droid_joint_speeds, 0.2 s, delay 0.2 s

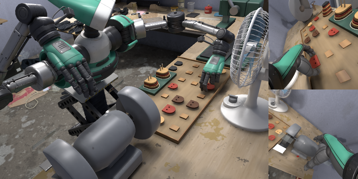R joints 144 78 -77 109 -84 105 -149, 421 -347 290, -1 0 -100, 100 0 -1, 96, tips 15 -12 123, 21 106 124, 4 106 125, -13 107 122, -28 104 102. L joints 111 46 -94 72 129 -76 -67, 594 183 31, -1 -2 -100, 0 100 -2, 58, tips 15 -9 125, 24 -83 126, 7 -82 125, -10 -40 66, -21 -39 60. Torso joints 156. Base. Camera 919 -663 637, -56 61 -57, 78 62 -11

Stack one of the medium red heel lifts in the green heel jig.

[0.00, 0.00, 0.00, 0.00, 0.00, 0.00, 0.00, 0.00, 0.000, 0.000, 0.000, 0.000, 0.000, 0.000, 0.000, 0.000, 0.000, 0.000, 0.000, 0.000, 0.000, 0.000, 0.000, 0.00, 0.00, 0.00, 0.00, 0.00, 0.00, 0.00, 0.53, 0.000, -0.016, 0.000, 0.000, 0.014, 0.000, 0.000, 0.017, 0.000, 0.000, 0.000, 0.000, 0.000, 0.000, 0.000, 0.000, 0.000, 0.000, 0.00]
